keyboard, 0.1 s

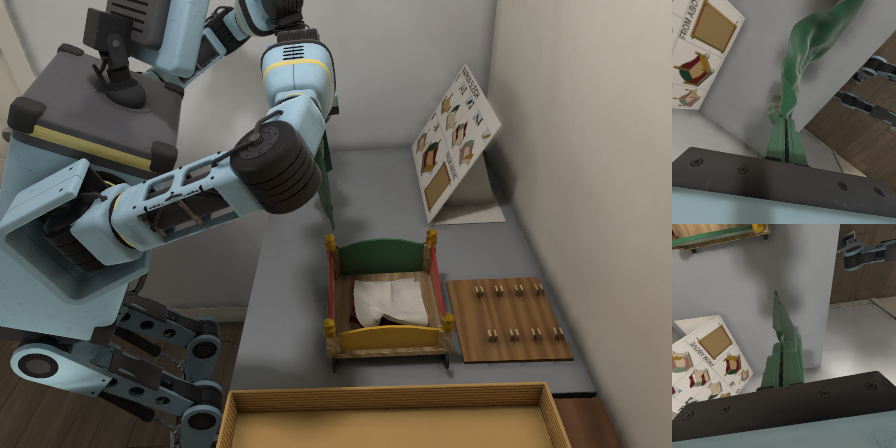R -77 465 967, 2 95 31, -100 5 -6, 2. L -102 434 1149, 14 99 -1, -91 12 -39, 2. Base. Camera 1527, -4 58 81, 100 7 0

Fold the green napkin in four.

R> a4 r2 s6 k2 e1 x2 L> a2 f4 i1 e2 x1
